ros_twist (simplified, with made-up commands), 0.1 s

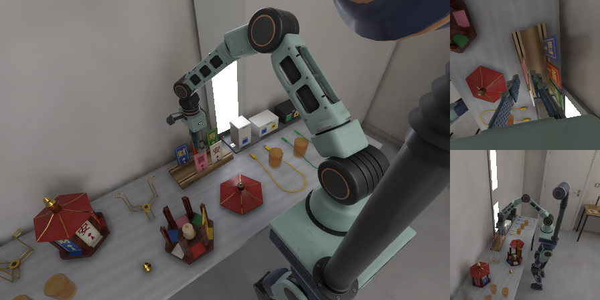R 572 130 175, 0 0 -100, 100 7 0, 30. Base. Camera -113 389 873, 61 -34 -71, -54 -84 -7

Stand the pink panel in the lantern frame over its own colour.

twist: {linear: {x: 0.005, y: -0.001, z: -0.080}, angular: {x: 0.00, y: 0.00, z: 0.00}}
gripper: {position: 0.030}
cmd_vel: {linear: {x: 0.000, y: 0.000}, angular: {z: 0.00}}
